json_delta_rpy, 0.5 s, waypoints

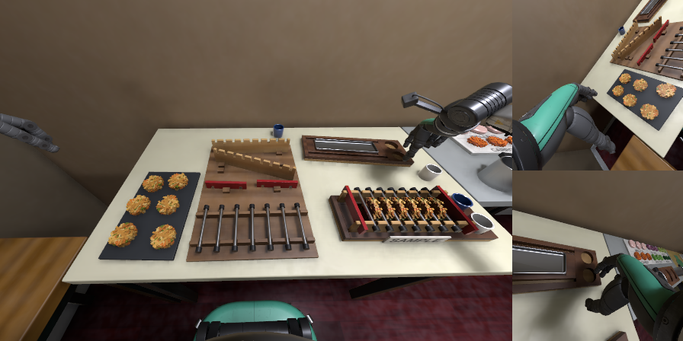R 527 -486 77, 1 -1 -100, 78 -63 1, 54, tips 15 12 124, 24 82 125, 6 82 125, -10 40 66, -22 39 59. L 346 394 220, 0 -1 -100, -90 43 0, 96, tips 15 12 123, 21 -106 124, 4 -106 125, -13 -107 122, -28 -104 102. Base. Camera 143 -3 423, 67 -2 -74, -3 -100 0

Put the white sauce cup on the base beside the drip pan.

{"right": {"position": {"x": -42.3, "y": -74.7, "z": -8.0}, "rotation": {"roll": -0.3, "pitch": -0.3, "yaw": -16.3}, "grip": 0.58, "thumb": {"thumb_x": 0.1, "thumb_y": -1.3, "thumb_z": 0.0}, "index": {"index_x": 0.0, "index_y": 0.9, "index_z": 0.0}, "middle": {"middle_x": 0.0, "middle_y": 1.6, "middle_z": 0.0}, "ring": {"ring_x": 0.0, "ring_y": 0.0, "ring_z": 0.4}, "little": {"little_x": 0.5, "little_y": 0.2, "little_z": -0.1}}, "left": {"position": {"x": 0.4, "y": 0.2, "z": 0.9}, "rotation": {"roll": 0.2, "pitch": -0.2, "yaw": 0.5}}}
